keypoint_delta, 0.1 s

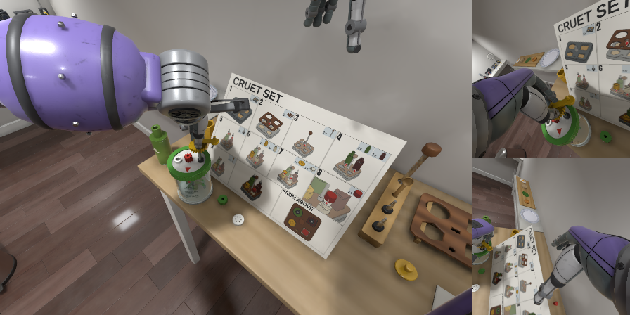R 136 93 348, 0 100 0, -21 0 98, 96, tips 15 -12 123, 21 106 124, 4 106 125, -13 107 122. L -89 325 370, -7 100 4, 20 5 -98, 9, tips 16 -35 124, 25 -58 126, 6 -59 125, -10 -43 55. Base. Head -12 46. Camera 1419, 0 72 69, 100 0 0

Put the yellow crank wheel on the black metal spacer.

R500500500t500500500 L500503500498500508502501491t501481492i497509496m500510495r500500500 B500500500
